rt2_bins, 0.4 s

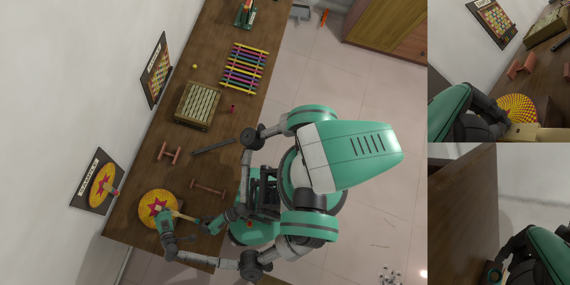R 403 221 53, 79 -16 -59, 22 98 3, 16, tips 14 25 124, 15 69 126, 7 43 74, -10 40 66, -21 39 59. L 574 200 68, 19 -38 -90, -39 81 -43, 0, tips 17 -51 122, 25 -54 126, 6 -48 123, -10 -43 56, -22 -42 51. Base. Camera 406 316 1413, 0 -35 -94, -99 -15 5

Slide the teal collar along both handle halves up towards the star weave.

0 131 127 129 128 128 135 227 129 133 127 128 122 127 128 128 127 128 128 127 128 128 127 128 128 128 128 128 128 255 128 128 128 128 128 128 128 128 128 128 128 128 128 128 128 128 128 128
